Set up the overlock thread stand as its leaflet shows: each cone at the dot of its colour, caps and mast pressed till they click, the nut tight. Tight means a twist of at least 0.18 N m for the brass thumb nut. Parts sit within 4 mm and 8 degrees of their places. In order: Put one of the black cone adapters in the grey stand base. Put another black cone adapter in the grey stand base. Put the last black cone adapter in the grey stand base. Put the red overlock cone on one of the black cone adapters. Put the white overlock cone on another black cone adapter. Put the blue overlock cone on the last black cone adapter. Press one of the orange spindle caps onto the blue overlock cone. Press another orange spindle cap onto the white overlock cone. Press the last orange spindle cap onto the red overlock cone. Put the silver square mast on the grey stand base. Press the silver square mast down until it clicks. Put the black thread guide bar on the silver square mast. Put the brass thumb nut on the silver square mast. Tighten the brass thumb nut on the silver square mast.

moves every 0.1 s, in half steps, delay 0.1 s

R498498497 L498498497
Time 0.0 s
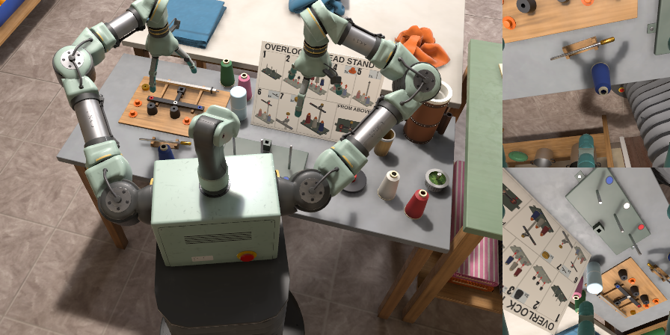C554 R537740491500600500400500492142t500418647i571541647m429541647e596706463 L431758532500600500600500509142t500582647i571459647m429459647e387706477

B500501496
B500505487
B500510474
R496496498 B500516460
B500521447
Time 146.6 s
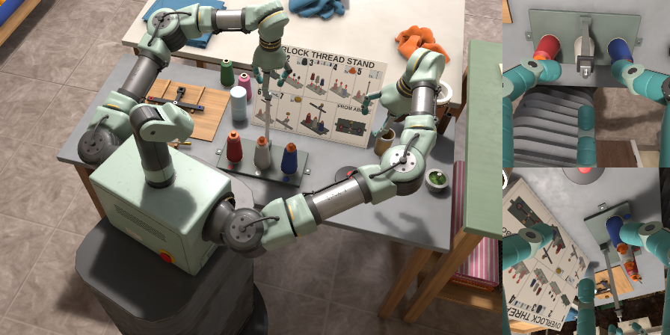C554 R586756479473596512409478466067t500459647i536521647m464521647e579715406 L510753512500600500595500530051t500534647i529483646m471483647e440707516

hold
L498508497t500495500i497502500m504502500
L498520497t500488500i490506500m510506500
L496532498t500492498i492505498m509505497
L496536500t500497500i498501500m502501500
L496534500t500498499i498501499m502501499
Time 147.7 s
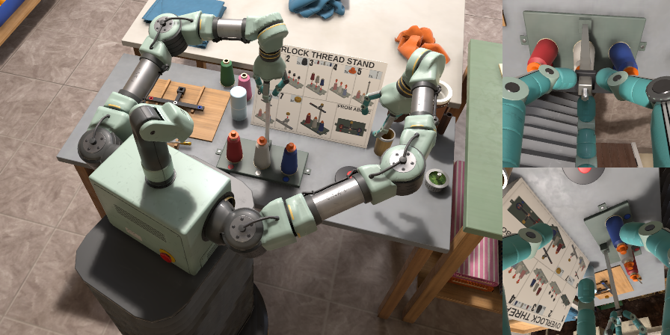C554 R586756479473596512409478466067t500459647i536521647m464521647e579715406 L510762512500600500595500530022t500519646i517491645m484491645e439713518

Lm493496504
Lt500509503i509495505m490494505
Lt500503501i505498502m495497502
Li502500500
L496498500
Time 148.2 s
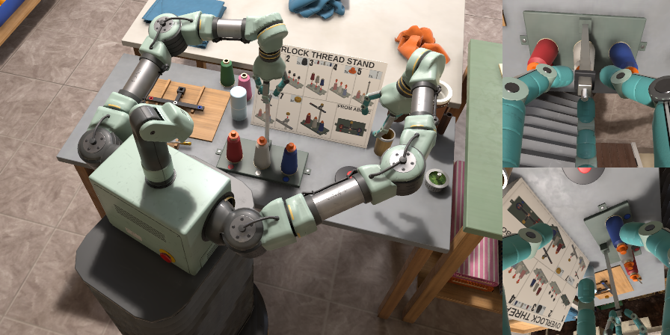C554 R586756479473596512409478466067t500459647i536521647m464521647e579715406 L510762512500600500595500530029t500523647i519489647m481489647e439713518

Li499500500
hold
hold
hold
Lt500496500i496503500m504503500
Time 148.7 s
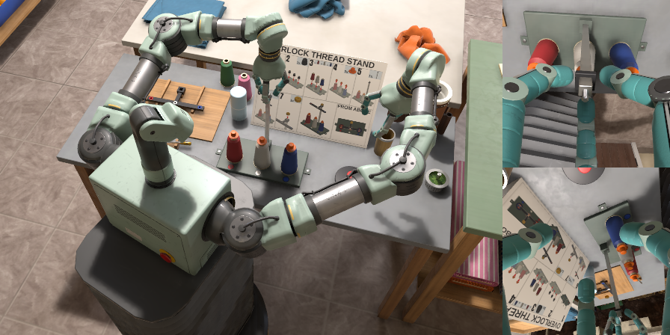C554 R586756479473596512409478466067t500459647i536521647m464521647e579715406 L509762512500600500595500530029t500522647i519489647m481489647e439713518

Lt500495500i495503500m505503500
Lt500495500i495503500m505503500
Lt500495500i494503499m506503499
Lt500495500i494503500m505503500
Lt500495500i495503500m505503500
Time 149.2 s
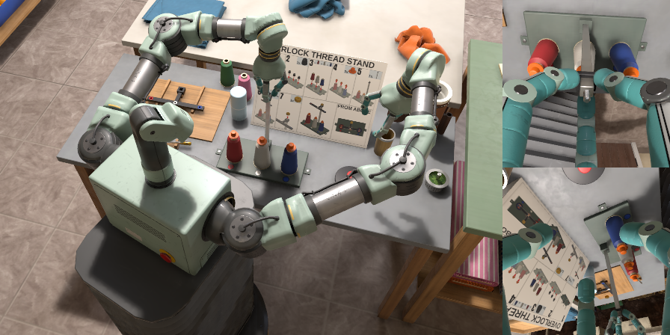C554 R586756479473596512409478466067t500459647i536521647m464521647e579715406 L509762512500600500595500530014t500516647i513493647m487492647e439713518

Lt500499500i495503500m501500500
L496498498501500502500t500495497i493504496m507504496
Lt500487493i484510489m517510489
Lt500479488i476514481m525514482
L497498499t500478487i473515479m527515480
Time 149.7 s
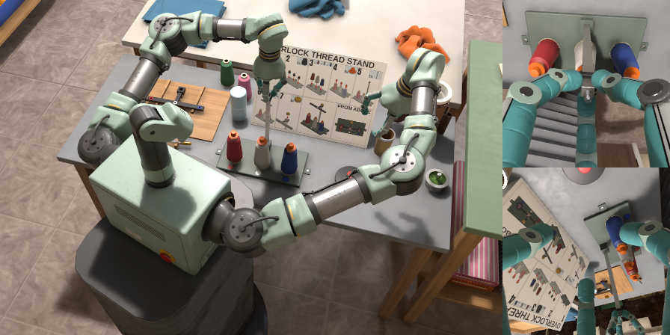C554 R586756479473596512409478466067t500459647i536521647m464521647e579715406 L509762512499600500595500530011t500514647i511494647m488493647e440712518

Lt500479488
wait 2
L497500499
L497506499
L497510499
L497516499
L497520499
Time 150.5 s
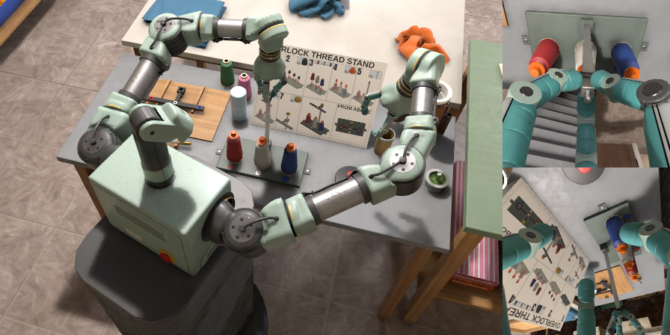C554 R585756479473596512409478466067t500459647i536521647m464521647e579715406 L509762512499600500595500531010t500513646i511494647m488493647e440712518

L498524501
L497528502
L497532499
L497538499
L497542499
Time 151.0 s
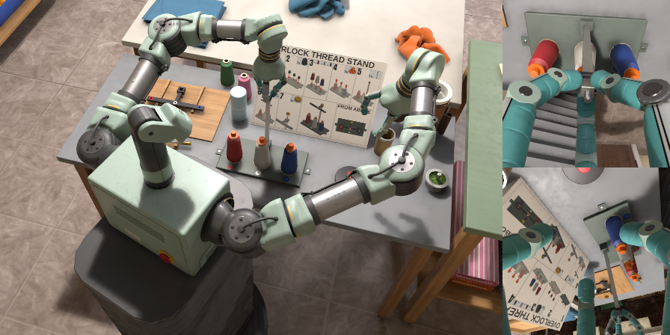C554 R585756478473596512409478466067t500459647i536521647m464521647e579715407 L509763512500600501595500531010t500513646i511494647m489493646e440713518

L498500501
L498500501498500501500
hold
L498500497
hold
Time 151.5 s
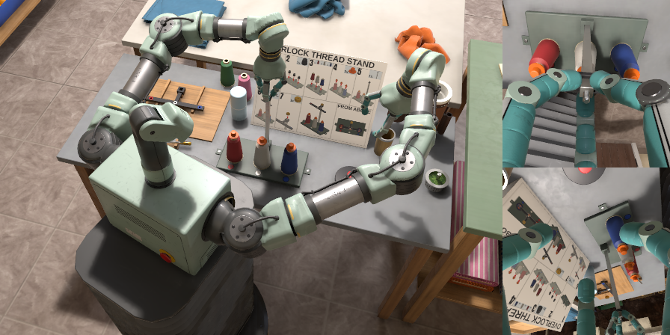C554 R586756479473596512409478466067t500459647i536521647m464521647e579715407 L509763512499600500595501531010t500513646i511493647m489492647e440712517

hold
L498502497t500481489i474515480m525515481
Lt500492494i486509489m514509490
Lt500509499i504498497m495498498
L498498497t500518500i515491499m484492500
L498480497t500519501i517490500m482491501
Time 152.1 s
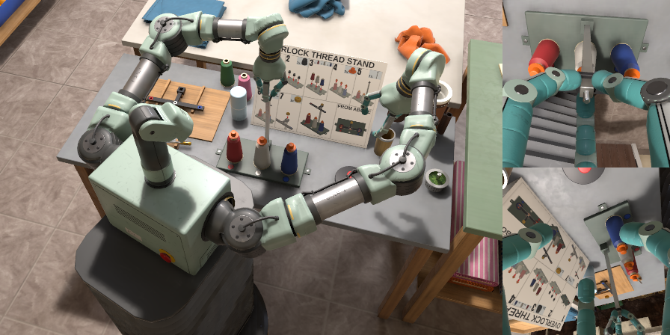C554 R586756479473596512409478466067t500459647i536521647m464521647e579715406 L509763512499600500595500531014t500517645i513493645m488492645e440713518

L495460499t500512502
L481448507500490500500t500504501i506497501m494497501
L465450516500480500500m499499500
L448476529500466500500t500499500i499500500
L437504536500460500500i499500500
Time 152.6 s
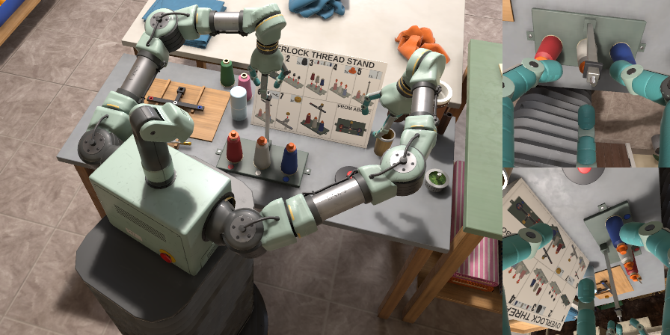C554 R586756479473596512409478466067t500459647i536521647m464521647e579715406 L507755513500600500593500537049t500532647i528484647m472484647e438708517

L432530539500454500500
L431542540500454500500
L431544540500452500500
L431546540500454500500
L431546540500452500500
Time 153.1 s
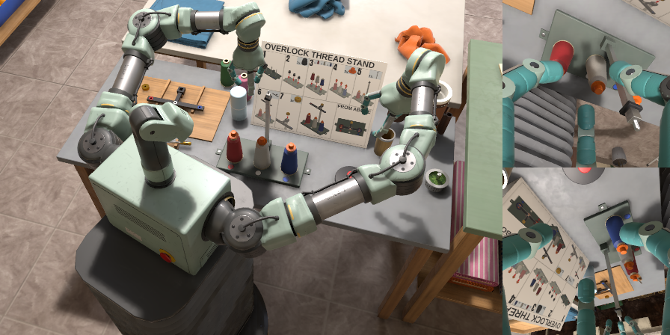C554 R586756479473596512409478466067t500459647i536521647m464521647e579715406 L493762522500600500576500566047t500532647i527484646m472484646e425713523

L431546540500454500500
L431546540500452500500
L431546540500454500500e439548516
L432546539500454500500e440550513
L432546539500454500500
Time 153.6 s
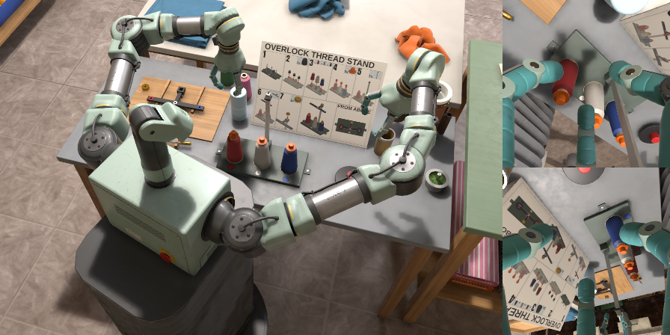C554 R585756479473596512409478466067t500459647i536521647m464521647e579715406 L479772531500600500549500587047t500532647i527484646m472484646e410722528

L431546540500454500500
L431546540500452500500
L431546540500452500500
L432546539500452500500
L432546539500454500500
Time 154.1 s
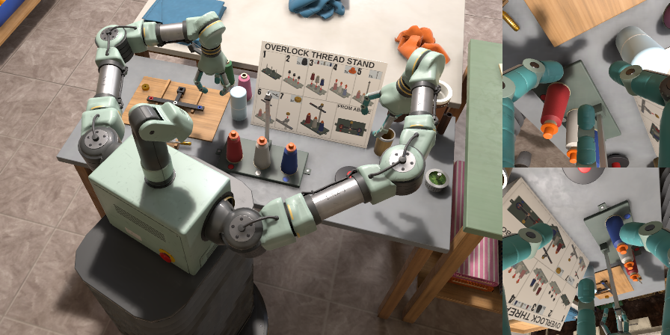C554 R585756479473596512409478466067t500459647i536521647m464521647e579715406 L465783540500600500516500599047t500532647i527484646m472484646e396731529

L432546539500454500500
L432546539501454502500
L432546539501454502500
L432546539500454500500
L432546539500452500500
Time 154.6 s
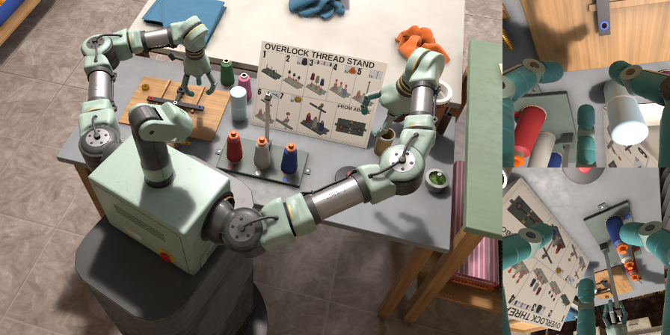C554 R585756479473596512409478466067t500459647i536521647m464521647e579715406 L451793548499600500482500598047t500532647i527484646m472484646e384738528

L431546540502452499500
L432546539500454500500
L432546539500454500500
L432546539500454500500
L434546538501454502500
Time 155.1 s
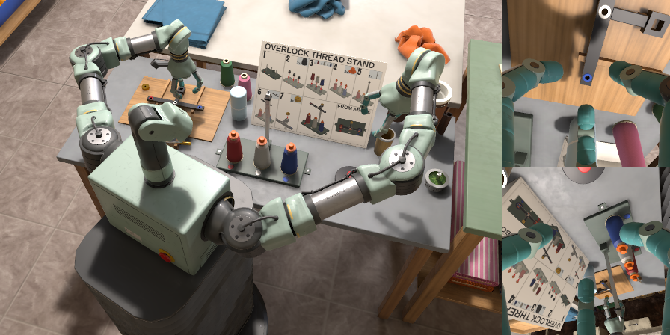C554 R585756479473596512409478466067t500459647i536521647m464521647e579715406 L437803557500600499449501586047t500532647i527484646m472484646e374745525

L439548535503458501500
L455546525503468501500
L470544516500480500500
L485528507500490500500
L494514501
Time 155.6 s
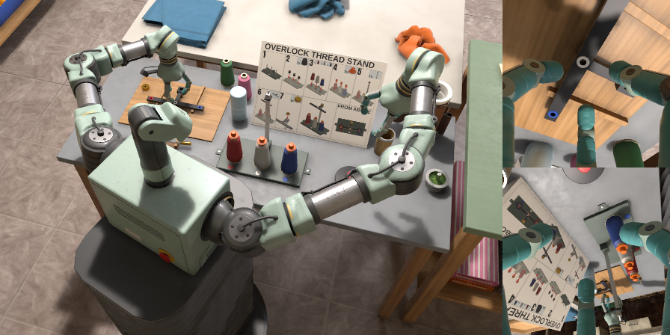C554 R585756479473596512409478466067t500459647i536521647m464521647e579715406 L426814563500600499430500571047t500532647i527484646m472484646e369750522

hold
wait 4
L501496497
L502496496
hold
hold
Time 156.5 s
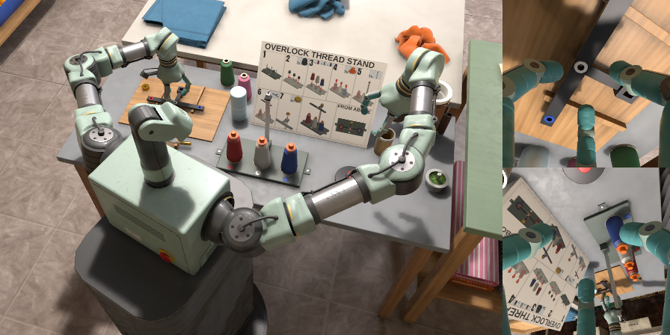C554 R585756479473596512409478466067t500459647i536521647m464521647e579715406 L426815563500600500429500570047t500532647i527484646m472484646e369751522

hold
L499510498t500495500i497502500m503502500
L499522498500498500500i496502500m504502500
L499536498i496502500m504502500
L499540498t500496499i496503499m504502499
